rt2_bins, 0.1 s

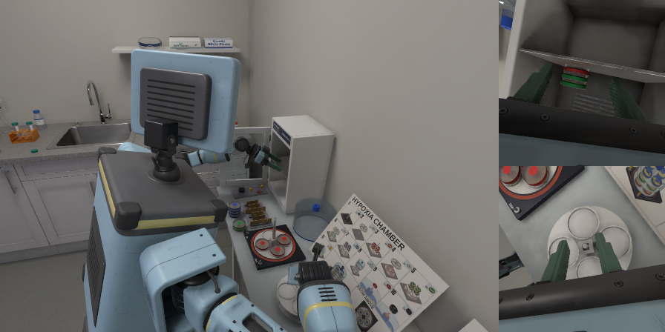R 394 -238 115, 36 45 -82, 76 -65 -2, 37. L 679 276 215, 70 -54 -48, 61 79 -1, 80. Base. Camera -72 -628 850, 47 74 -49, 85 -53 2

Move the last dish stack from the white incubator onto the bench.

0 128 128 128 128 128 128 168 137 121 128 128 128 128 70 128 128 128
